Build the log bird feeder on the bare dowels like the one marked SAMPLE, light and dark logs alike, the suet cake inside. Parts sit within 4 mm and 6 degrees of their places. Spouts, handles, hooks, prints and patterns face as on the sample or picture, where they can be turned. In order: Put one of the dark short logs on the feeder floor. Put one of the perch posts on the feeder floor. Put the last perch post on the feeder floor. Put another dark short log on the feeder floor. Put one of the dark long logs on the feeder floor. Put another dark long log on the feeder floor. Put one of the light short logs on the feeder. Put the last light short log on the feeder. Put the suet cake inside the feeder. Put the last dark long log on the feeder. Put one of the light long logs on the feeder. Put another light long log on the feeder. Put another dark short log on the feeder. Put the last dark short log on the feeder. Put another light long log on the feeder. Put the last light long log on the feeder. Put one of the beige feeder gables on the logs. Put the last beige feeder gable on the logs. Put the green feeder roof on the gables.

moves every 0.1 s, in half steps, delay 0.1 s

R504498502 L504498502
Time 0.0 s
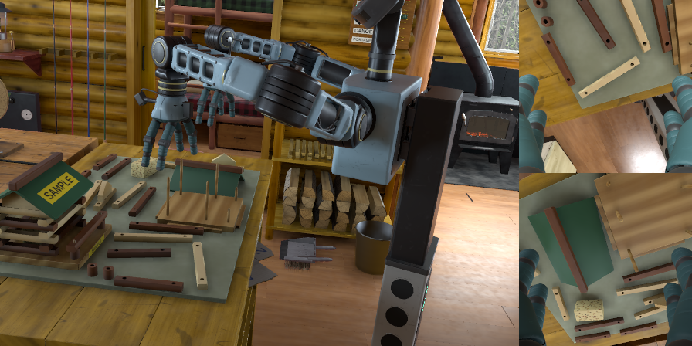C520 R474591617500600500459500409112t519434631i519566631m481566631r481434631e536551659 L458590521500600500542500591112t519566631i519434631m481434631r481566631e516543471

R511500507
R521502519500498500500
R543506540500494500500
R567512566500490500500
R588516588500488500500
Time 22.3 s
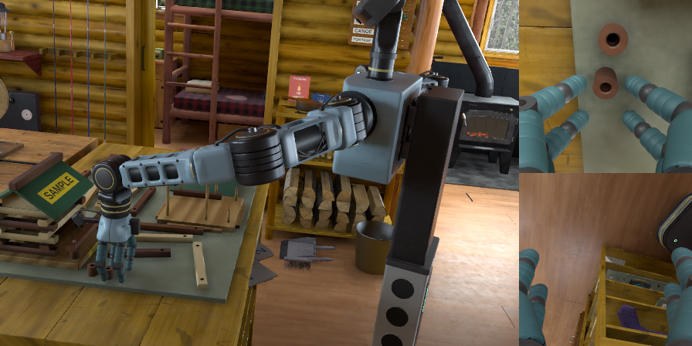C520 R604624744500600500520500402112t519434631i519566631m481566631r481434631e648569681 L434650497500600501508499600032t519524631i519476631m481476631r481524631e504573475

Lt500495500i500506500m500505500r500495500
L502500499t500499500i500502500m500502500r500498500
Lt500495499i500508498m500507498r500492498
Lt500496500i500505500m500504500r500496500
Lr500496501
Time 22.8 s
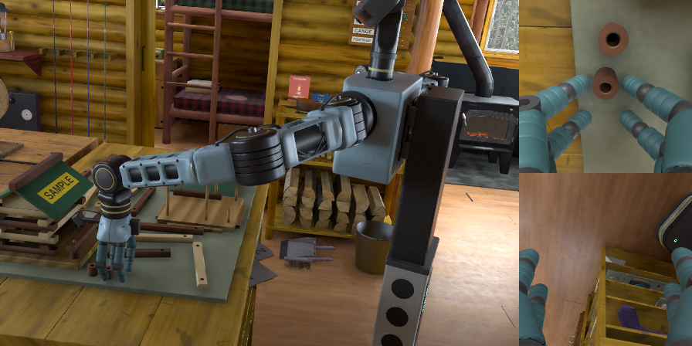C520 R604624744500600500520500402112t519434631i519566631m481566631r481434631e648569681 L434650497500600500508500600023t519520630i519481630m481481630r481519630e504573475

L502498499t500497501i500503501m500502501r500498501
L502490499t500501501i500499501m500503501r500496501
L503476500t500499500i500501500m500500501r500499500
L510456510t500495498i500508497m500505498r500494497
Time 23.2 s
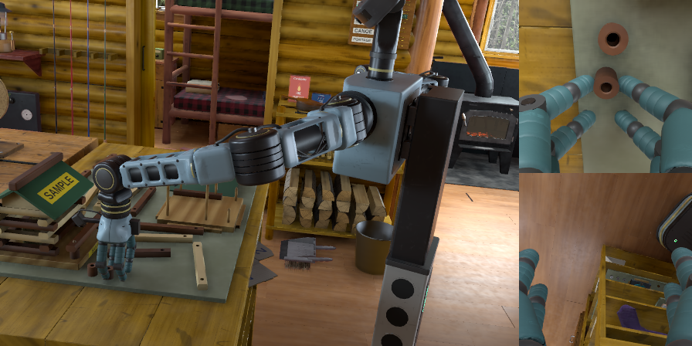C520 R604624744500600500520500402112t519434631i519566631m481566631r481434631e648569681 L434649497500600500508500600020t519519632i519482631m481484631r481516631e505573474

L522438523t500489496i500515494m500512495r500487494
L542430548t500488496i500518493m500516494r500484494
L562430573m500512495r500489495
L578438591499502498500r500494498
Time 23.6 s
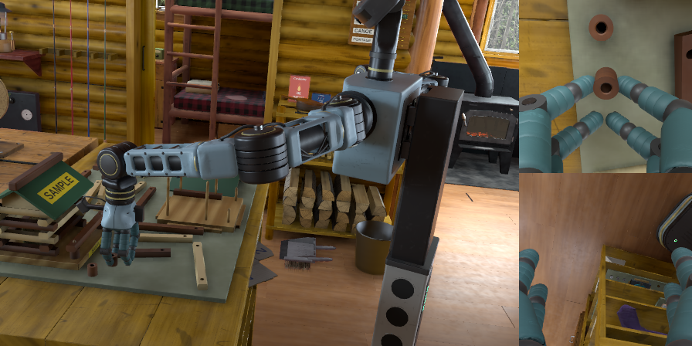C520 R604624744500600500520500402112t519434631i519566631m481566631r481434631e648569681 L438640501500600500508500600015t519516630i519485631m481493628r481505627e508570471

L587446602
L592456608
L593462610
L594466612
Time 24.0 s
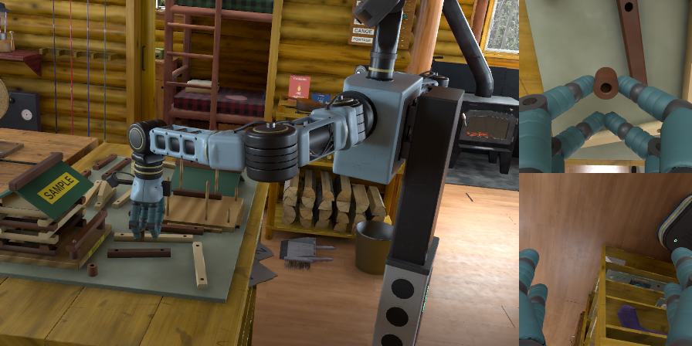C520 R604624744500600500520500402112t519434631i519566631m481566631r481434631e648569681 L451632517499600499509501600015t519516631i519485631m481493628r481505627e511569469

L597470612502500499500
L597474612e474498516
L598478613e463498525
L597482615e453496534
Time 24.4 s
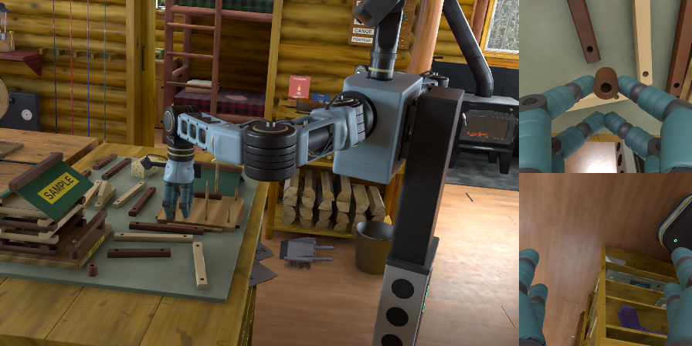C520 R604624744500600500520500402112t519434631i519566631m481566631r481434631e648569681 L466627534499600499509501600015t519516631i519485631m481493628r481505627e508569471

Re502498499 L597486615
L598492613502502499500
L597498612
L593512607
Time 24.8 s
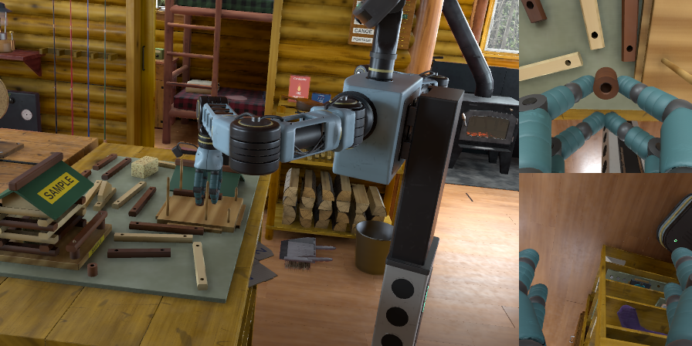C520 R604624744500600500520500402112t519434631i519566631m481566631r481434631e648568681 L481625552499600499509501600015t519516631i519485631m481493628r481505627e499569480

L584524596
L563534570
L540536542
L521528519502500499500
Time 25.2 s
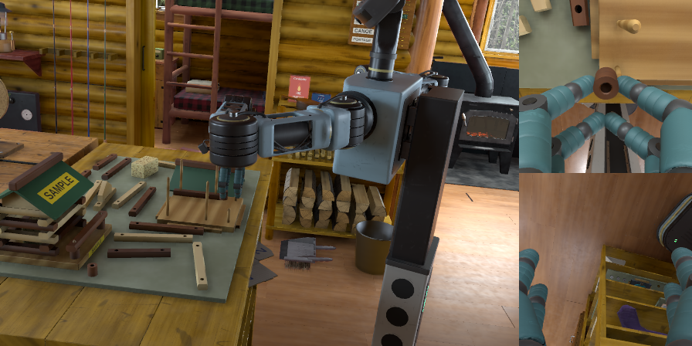C520 R604624744500600500520500402112t519434631i519566631m481566631r481434631e648568681 L493629566499600499509501600015t519516631i519485631m481493628r481505627e491571491

hold
hold
hold
hold
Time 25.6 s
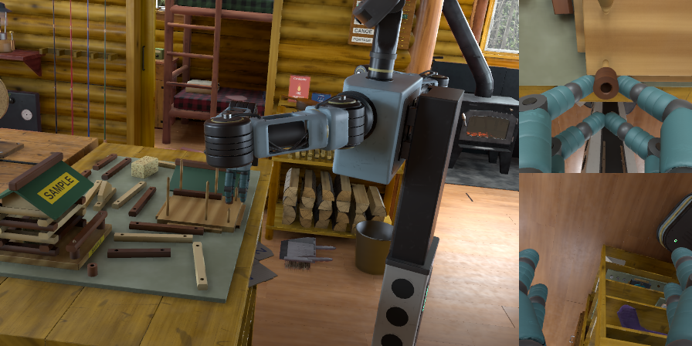C520 R604624744500600500520500402112t519434631i519566631m481566631r481434631e648568681 L494631568500600500509500600015t519516631i519485631m481493628r481505627e490572492

L502502499
L500506497
L502510496
L502512496
L502514496
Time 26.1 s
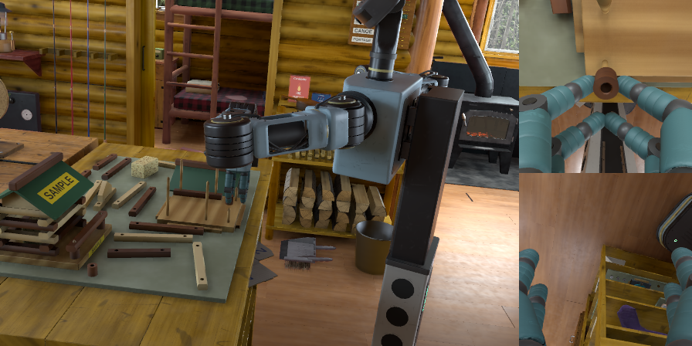C520 R604624744500600500520500402112t519434631i519566631m481566631r481434631e648568681 L494632568500600500509500600015t519516631i519485631m481493628r481505627e490573492

L502514496
L502516496
L502516496
L502516496
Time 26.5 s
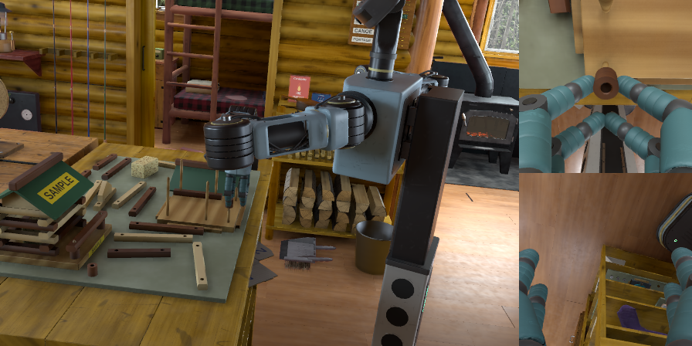C520 R604624744500600500520500402112t519434631i519566631m481566631r481434631e648568681 L494635568500600500509500600015t519516631i519485631m481493628r481505627e490574492

hold
L502506499
hold
hold
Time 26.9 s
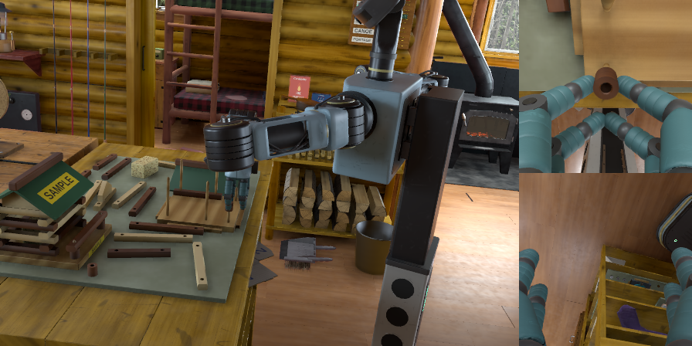C520 R604624744500600500520500402112t519434631i519566631m481566631r481434631e648568681 L494637568500600500509500600015t519516631i519485631m481493628r481505627e490574492

hold
L500512497
L500526497
L500540497
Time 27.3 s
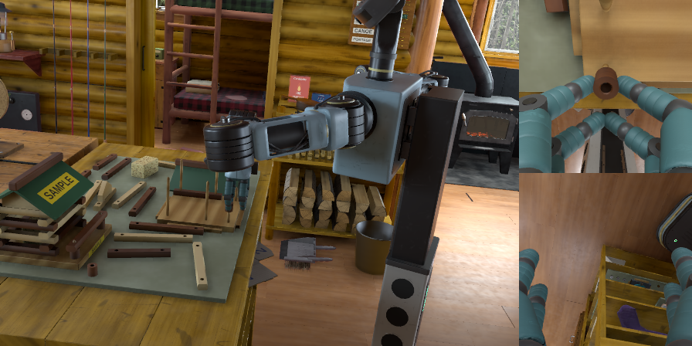C520 R604624744500600500520500402112t519434631i519566631m481566631r481434631e648568681 L494638568500600500509500600015t519516631i519485631m481493628r481505627e490575492

L502546496
L500542497
L503532497
hold
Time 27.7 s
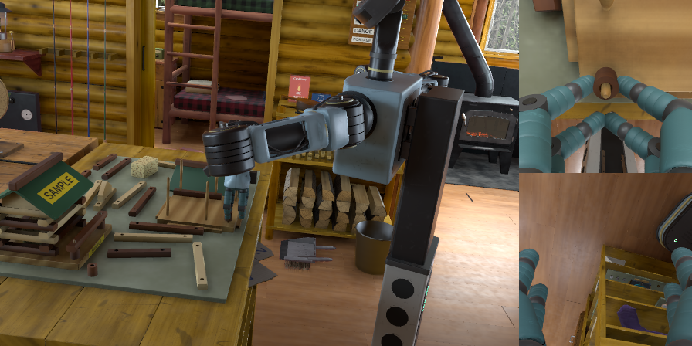C520 R604624744500600500520500402112t519434631i519566631m481566631r481434631e648568681 L494645568500600500509500600015t519516631i519485631m481493628r481505627e490577492

hold
L500502497
L500502497
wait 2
L500500497t500495498i500509497m500503499r500497499
L500496497t500501500i500501500m500499500r500499500
L500482497t500502500i500498500m500498500r500502500
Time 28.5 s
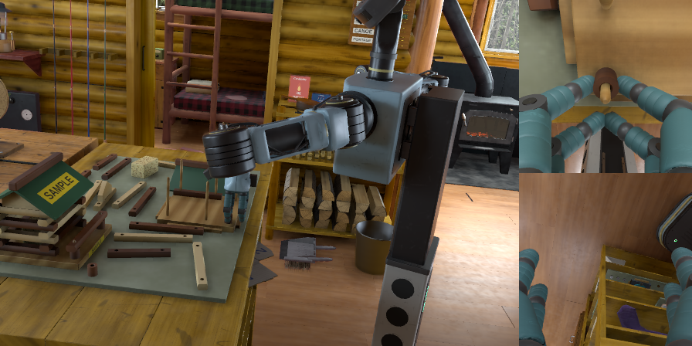C520 R604624744500600500520500402112t519434631i519566631m481566631r481434631e648568681 L494645568500600500509500600015t519516631i519485631m481493628r481506628e490578492

L500464497t500504500i500496500m500496500r500504500
L499430496t500508500i500492500m500490501r500513501e499468493
L495400491i500492500m500488502r500514502
L480382475t500504500i500495500m500489502r500513502
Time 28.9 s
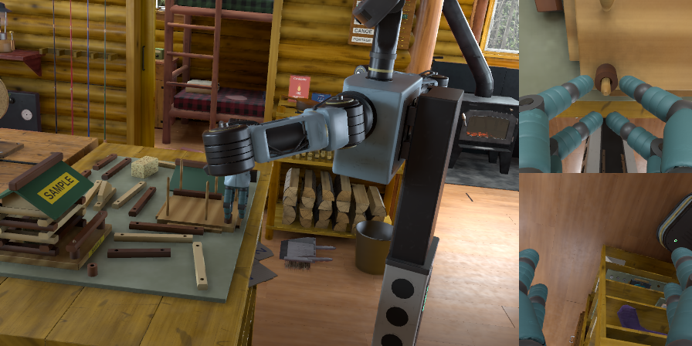C520 R604624744500600500520500402112t519434631i519566631m481566631r481434631e648569681 L494639568500600500509500600027t519523631i519479631m481486629r481513628e491574491

L462380456m500492502r500508502
L440396433500500497500
L422418414m500497501r500503501
L409444402
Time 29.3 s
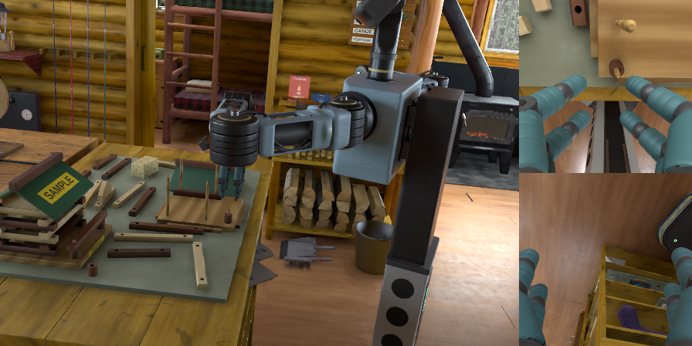C520 R604624744500600500520500402112t519434631i519566631m481566631r481434631e648569681 L486620560500600501509499600033t519525631i519476631m481477631r481523631e496568483

L401464392
L397484390
L397498388
L397510388498498501500
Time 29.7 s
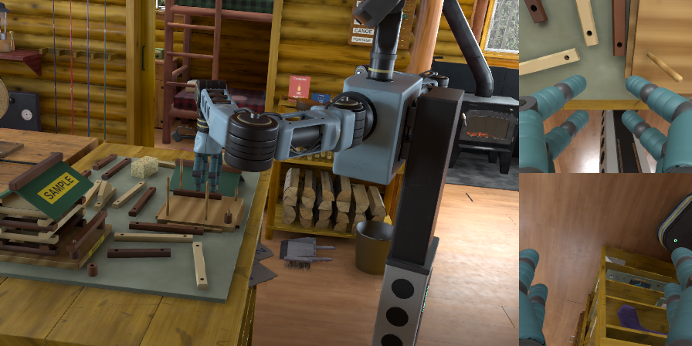C520 R604624744500600500520500402112t519434631i519566631m481566631r481434631e648569681 L472616546501600501509499600033t519525631i519476631m481476631r481524631e503567475

L396518386
L396526386
L397532388
L399538389
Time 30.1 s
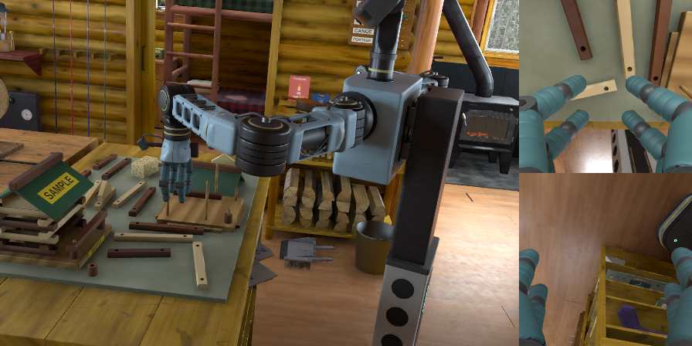C520 R604624744500600500520500402112t519434631i519566631m481566631r481434631e648569681 L454619527501600501508499600033t519525631i519476631m481476631r481524631e507568472

L400544391
L401550392
L404554395e474506522
L409562399e469508528
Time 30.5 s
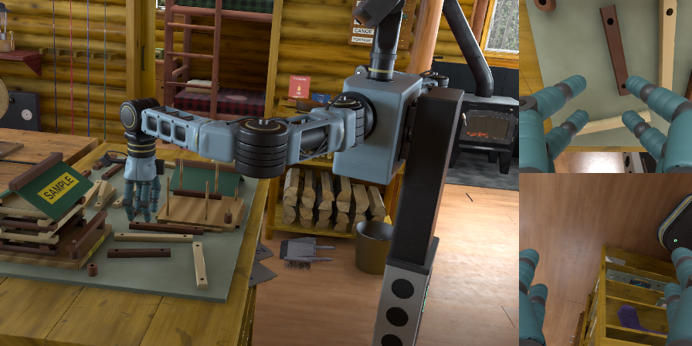C520 R604624744500600500520500402112t519434631i519566631m481566631r481434631e648569681 L439625513502600501508499600033t519525631i519476631m481476631r481524631e504569475

L417564408e464510535
L437560430
L460552455
L481536474
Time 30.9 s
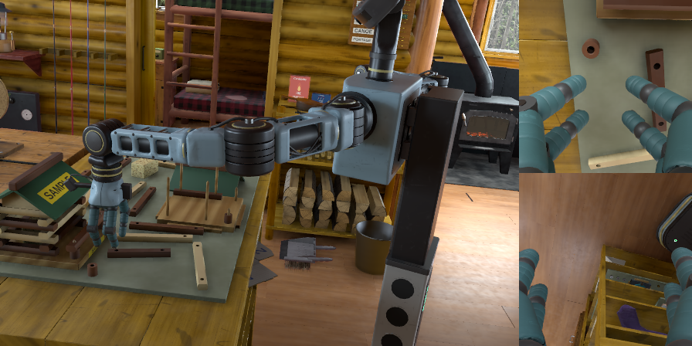C520 R604624744500600500520500402112t519434631i519566631m481566631r481434631e648569681 L427635500502600501508499600033t519525631i519476631m481476631r481524631e499571480

hold
hold
hold
hold
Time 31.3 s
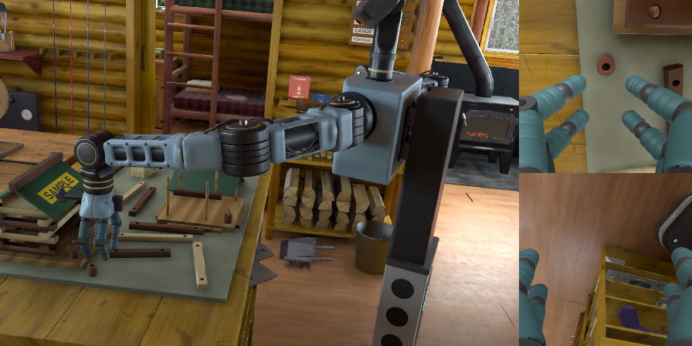C520 R604624744500600500520500402112t519434631i519566631m481566631r481434631e648569681 L425638498501600500508500600033t519525631i519476631m481476631r481524631e498571480

L500512500500498500500
L498528501501498502500
L498546501
L500558500500498503500
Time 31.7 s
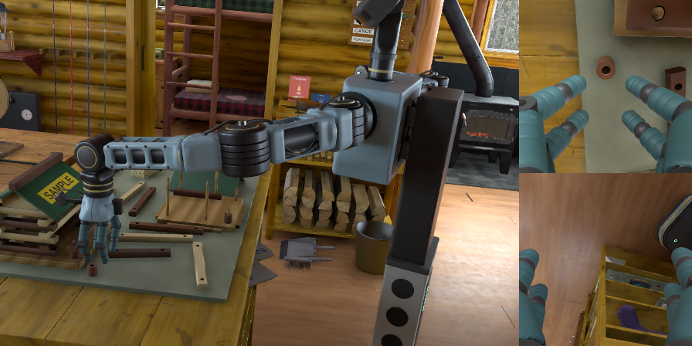C520 R604624744500600500520500402112t519434631i519566631m481566631r481434631e648569681 L425642499500600501508499600033t519525631i519476631m481476631r481524631e498572481

L502554499
L502542499
L502526499
hold
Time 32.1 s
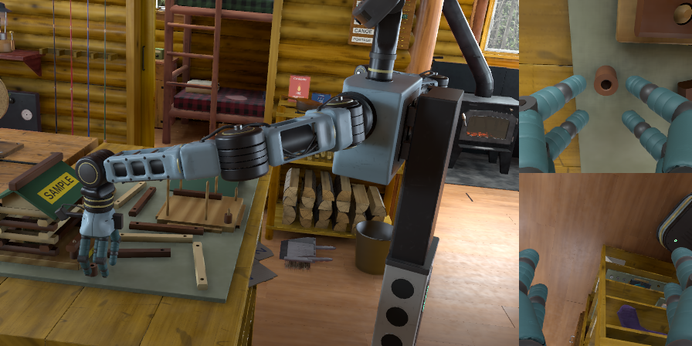C520 R604624744500600500520500402112t519434631i519566631m481566631r481434631e648569681 L425649499500600500507500600033t519525631i519476631m481476631r481524631e497575482

hold
hold
hold
Lt500495500i500506500m500506500r500495500
L502500499t500498500i500502500m500502500r500498500
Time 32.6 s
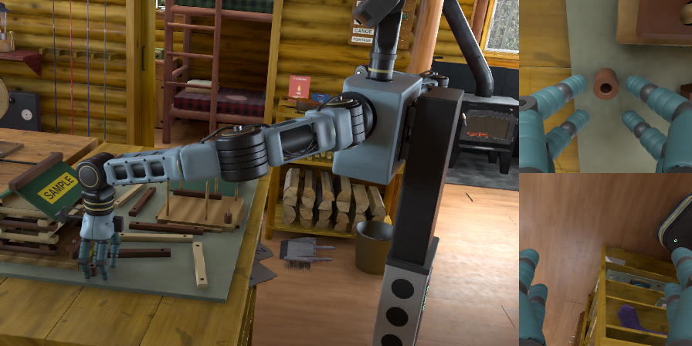C520 R604624744500600500520500402112t519434631i519566631m481566631r481434631e648569681 L425650499500600500507500600031t519524631i519477631m481477631r481523631e497575482

Lt500496499i500508498m500508498r500493498
Lt500496500i500505500m500505500r500496500
hold
L503498500t500497501i500503501m500503501r500498501
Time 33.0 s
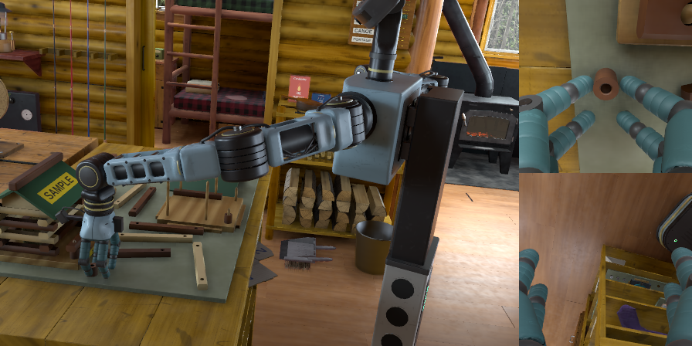C520 R604624744500600500520500402112t519434631i519566631m481566631r481434631e648569681 L425650499499600500507500600019t519519631i519483631m481483631r481518631e497575482

L503490500t500496501i500503501r500497501
L503476500t500498500i500501500m500501500r500498500
L507452505t500497498i500507497m500506498r500495498
L514430517t500493496i500513494m500512495r500489495
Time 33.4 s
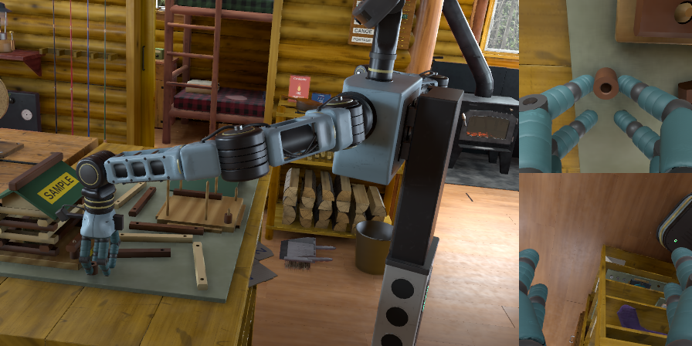C520 R604624744500600500520500402112t519434631i519566631m481566631r481434631e648569681 L425646499499600500507500600016t519517631i519485631m481487630r481514630e498574481

L529414541t500491496i500517493m500515494r500486494
L546410566i500515494m500511495
L561414587t500490497i500515494
L570422601i500515494r500494498
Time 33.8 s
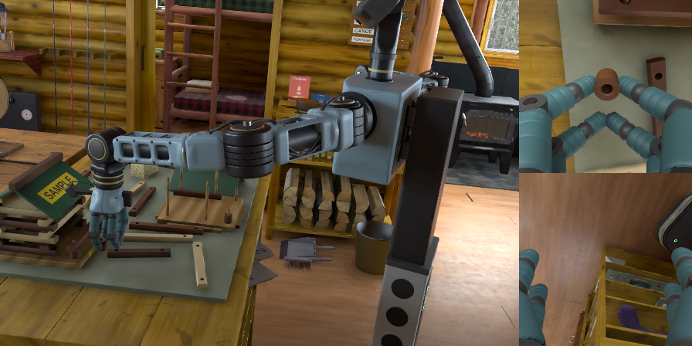C520 R604624744500600500520500402112t519434631i519566631m481566631r481434631e648569681 L430634507499600500507500600014t519516630i519486630m481495627r481507627e501570477

L576434608500502497500
L577440613
L580448616
L581452617e483488514
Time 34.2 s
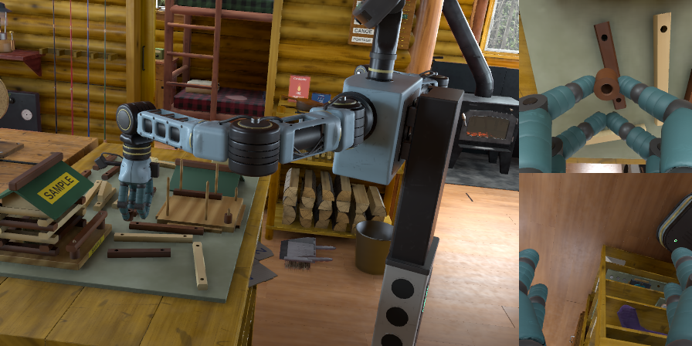C520 R604624744500600500520500402112t519434631i519566631m481566631r481434631e648569681 L442624525499600500508500600014t519516630i519485630m481495627r481507628e502569476

L582458619e477488519
L583462620e472490528
L583468620e465492539
L585470622e460492549
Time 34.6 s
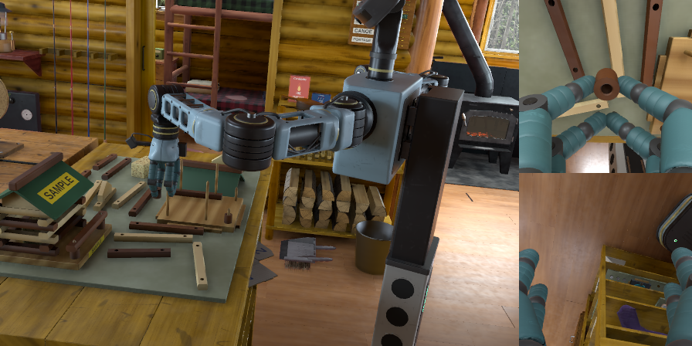C520 R604624744500600500520500402112t519434631i519566631m481566631r481434631e648568681 L455617543499600500508500600014t519516630i519485630m481495627r481507628e498567480

L585474622e456490554
L585478622502502499500
L585482622
L586488624
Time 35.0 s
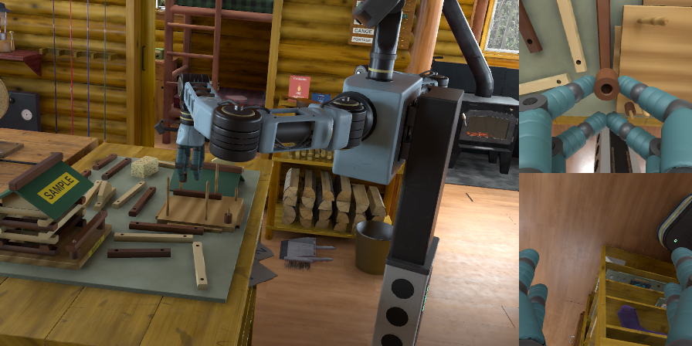C520 R604624744500600500520500402112t519434631i519566631m481566631r481434631e648569681 L469613565499600500508500600014t519516630i519485630m481495627r481507628e491566490

L586492624
L586498624
L585506622
L583516620
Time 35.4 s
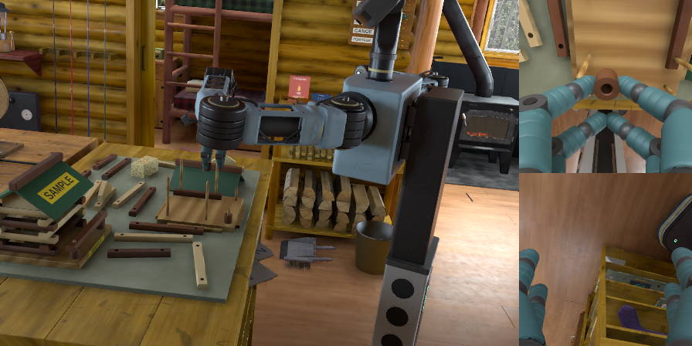C520 R604624744500600500520500402112t519434631i519566631m481566631r481434631e648569681 L481613582499600500509500600014t519516630i519485630m481495627r481507628e484565506

L582530616502502499500e475504621
L579544611
L569566596
L556584578
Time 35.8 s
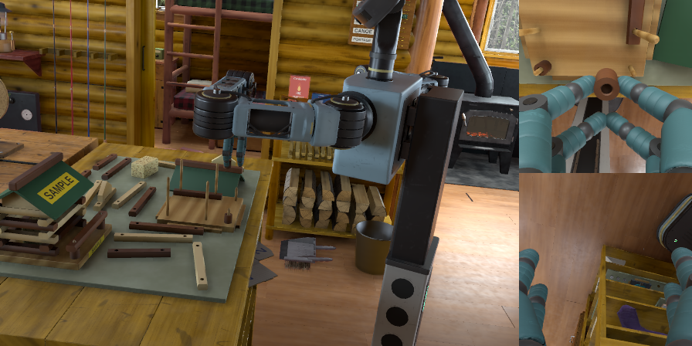C520 R604624744500600500520500402112t519434631i519566631m481566631r481434631e648568681 L493619600500600499509501600014t519516630i519485630m481495627r481507628e481567524

L538582549
L520568525
L509544508
hold
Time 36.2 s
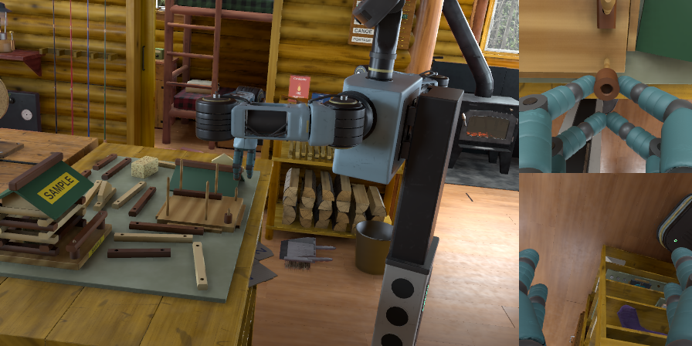C520 R604624744500600500520500402112t519434631i519566631m481566631r481434631e648568681 L498630606500600500510500600014t519516630i519485630m481495627r481507628e481572531

hold
hold
hold
hold
hold
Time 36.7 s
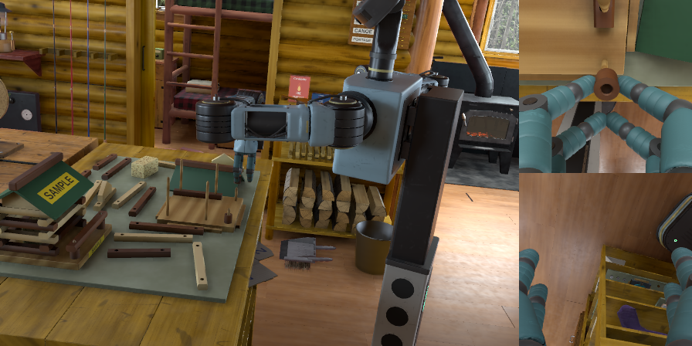C520 R604624744500600500520500402112t519434631i519566631m481566631r481434631e648568681 L498632606500600500510500600014t519516630i519485630m481495627r481507628e481572531

hold
L501498494
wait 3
L500500497
L500504497
L500510497
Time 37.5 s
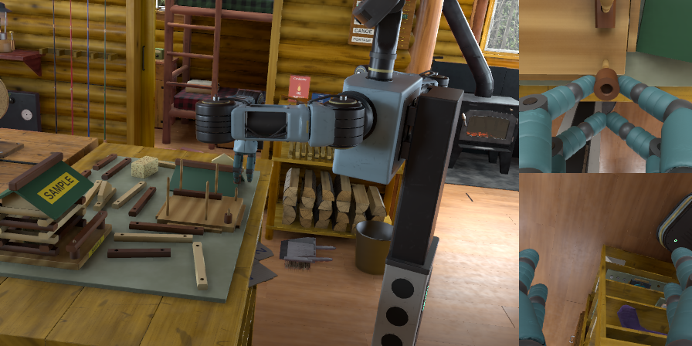C520 R604624744500600500520500402112t519434631i519566631m481566631r481434631e648568681 L498632606500600500510500600014t519516630i519485630m481495627r481507628e481572531

L502514496
L502514496
L502514496
L500514497
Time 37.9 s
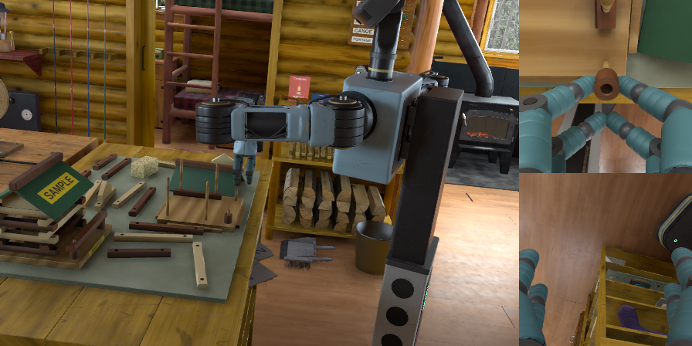C520 R604624744500600500520500402112t519434631i519566631m481566631r481434631e648568681 L498634606500600500510500600014t519516630i519485630m481495627r481507628e481573531

L500516497
L500516497
L500512497
hold
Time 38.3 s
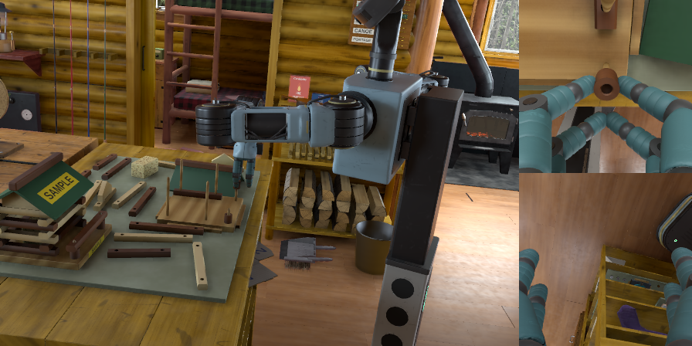C520 R604624744500600500520500402112t519434631i519566631m481566631r481434631e648568681 L498636606500600500510500600014t519516630i519485630m481495627r481507628e481575531

hold
hold
L502500496
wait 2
L500512497
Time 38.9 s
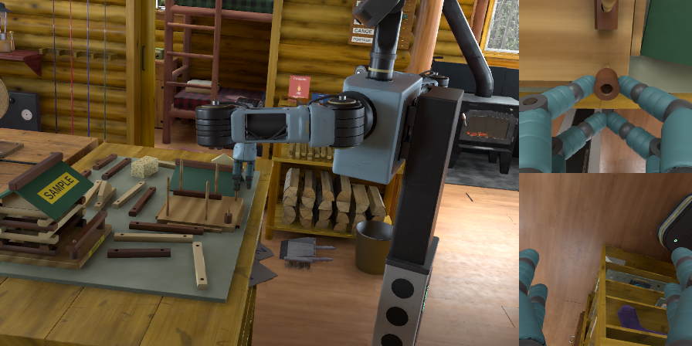C520 R604624744500600500520500402112t519434631i519566631m481566631r481434631e648568681 L498637606500600500510500600014t519516630i519485630m481495627r481507628e481575531

L500526497
L500540497
L502546499
L502540499
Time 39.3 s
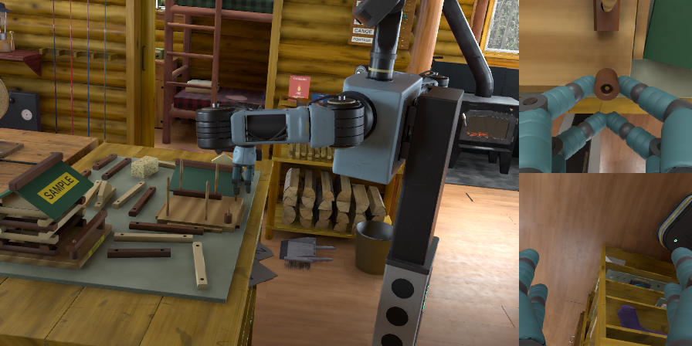C520 R604624744500600500520500402112t519434631i519566631m481566631r481434631e648568681 L498642606500600500510500600014t519516630i519485630m481495627r481507628e482577531

L503532497
L502518496
hold
hold
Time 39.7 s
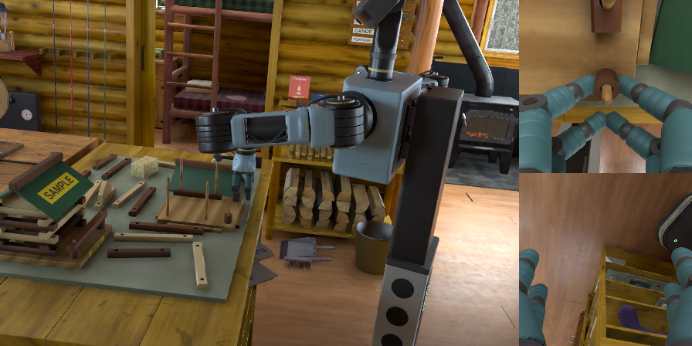C520 R604624744500600500520500402112t519434631i519566631m481566631r481434631e648568681 L498646606500600500510500600014t519516630i519486630m481495627r481507628e482579531

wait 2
L500500497t500495499i500508498m500503499r500497499
L500496497t500501500i500500501m500499500r500499500
L500484497t500502500i500498500m500498500r500502500
L499466496t500504500i500496500m500496500r500504500
L495434491500498500500t500508500i500492499m500488501r500511501
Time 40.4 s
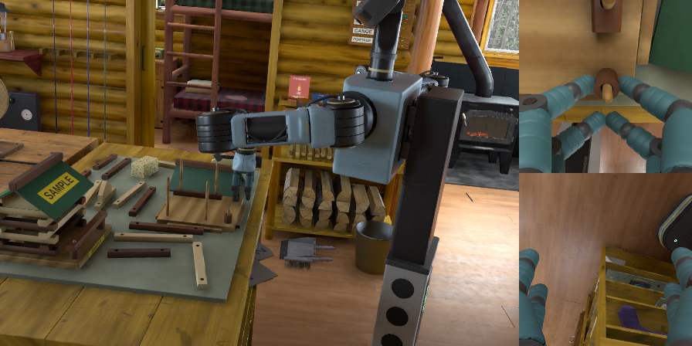C520 R604624744500600500520500402112t519434631i519566631m481566631r481434631e648568681 L498644606500600500510500600019t519519631i519483631m481492628r481509628e482578531

L489406480m500486502r500513502
L476392458500496500500t500503500i500495500m500488502r500511502
L461390436499494498500m500492502r500508502
L446402415499492498500
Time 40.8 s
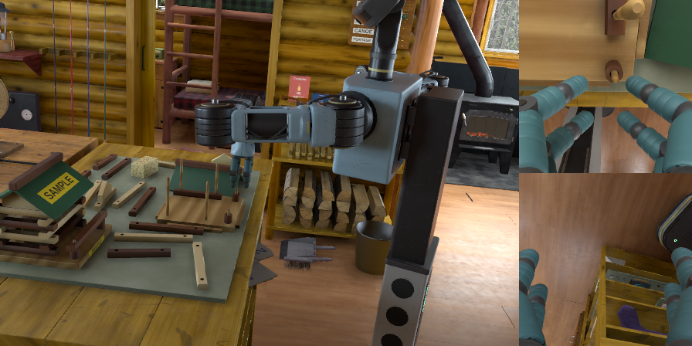C520 R604624744500600500520500402112t519434631i519566631m481566631r481434631e648568681 L494629601500600501507499600032t519525631i519477631m481479630r481521630e481571525

L437416401499492498500i500499500m500497501r500503501
L430434389499490498500
L426446385500490500500
L422458380500490500500e535480391
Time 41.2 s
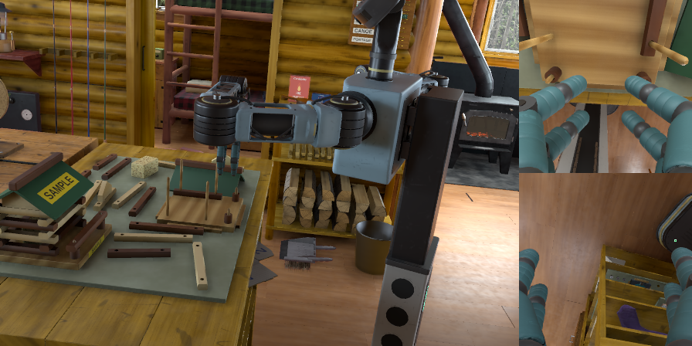C520 R604624744500600500520500402112t519434631i519566631m481566631r481434631e648568681 L484617586500600501503499600032t519524631i519476631m481476631r481524631e483567509

L420468377500490500500
L420478374497490500500
L420486374497488500500
L420496374497488500500
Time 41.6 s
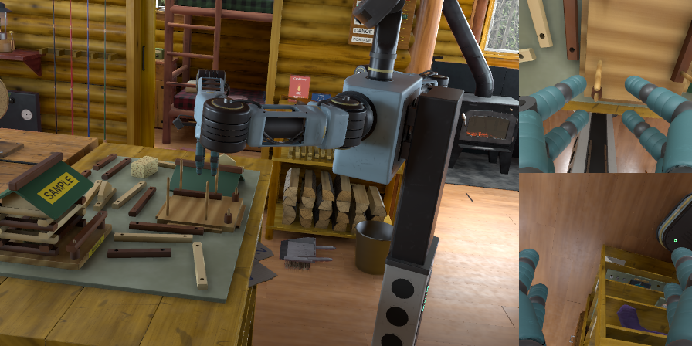C520 R604624744500600500520500402112t519434631i519566631m481566631r481434631e648568681 L471613567500600501497499600032t519524631i519476631m481476631r481524631e489565493

L420504374498488501500
L420514374498488501500
L420522374498490501500
L421534376498490501500
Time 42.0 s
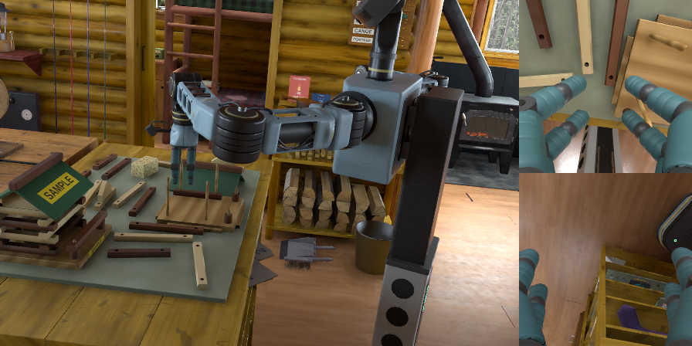C520 R604624744500600500520500402112t519434631i519566631m481566631r481434631e648568681 L458614548501600501491499600032t519524631i519476631m481476631r481524631e496566482

L424546379498490501500
L427562386498490501500
L434576394498490501500
L445592414498492501500
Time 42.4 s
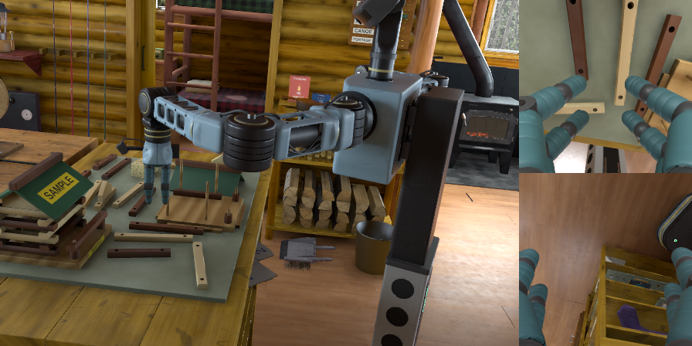C520 R604624744500600500520500402112t519434631i519566631m481566631r481434631e648568681 L446623531501600501485500599032t519524631i519476631m481476631r481524631e501568478

L458602433
L474594456
L488574476
L497546490
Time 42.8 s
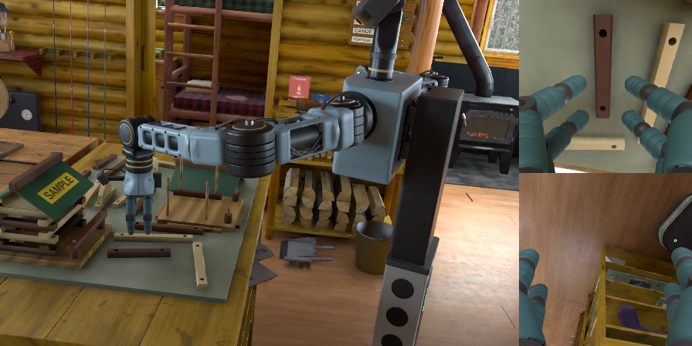C520 R604624744500600500520500402112t519434631i519566631m481566631r481434631e648568681 L440637523501600500483500599032t519524631i519476631m481476631r481524631e501571478

hold
hold
hold
L502500499500498500500
